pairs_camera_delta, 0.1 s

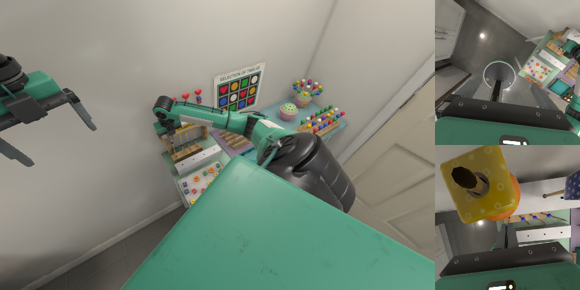R -235 -38 817, -13 51 85, 82 -43 38, 3. L -323 -9 338, 0 66 75, 59 -60 53, 110. Camera 776, 0 -66 -75

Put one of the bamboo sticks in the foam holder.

R: position x=+4 y=+4 z=-6 rotation rx=-0.1 ry=-5.9 rz=-6.8 grip=-3 | L: position x=+0 y=+0 z=+0
